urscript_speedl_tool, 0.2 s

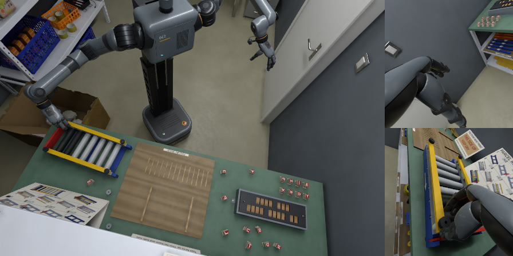R -639 1072 512, 0 100 1, 61 1 -79, 37, tips 13 18 124, 26 70 125, 6 71 124, -13 41 66. L 491 854 854, 0 100 0, -85 0 53, 96, tips 17 13 122, 29 -106 123, 6 -107 125, -18 -107 121. Base. Camera 1178, 8 90 43, 100 -9 0

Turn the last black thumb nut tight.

speedl(in_tool([0.077, -0.033, -0.003, 0.00, 0.00, 0.00]), a=5) # right
rq_move(170) # right
set_thumb([0.000, 0.000, 0.000]) # right
set_index([0.000, 0.000, 0.000]) # right
set_middle([0.000, 0.000, 0.000]) # right
set_ring([0.000, 0.000, 0.000]) # right
speedl(in_tool([-0.003, 0.001, 0.002, 0.00, 0.00, 0.00]), a=5) # left
rq_move(0) # left
set_thumb([0.000, 0.000, 0.000]) # left
set_index([0.000, 0.000, 0.000]) # left
set_middle([0.000, 0.000, 0.000]) # left
set_ring([0.000, 0.000, 0.000]) # left
set_base([0.000, 0.000, 0.00])
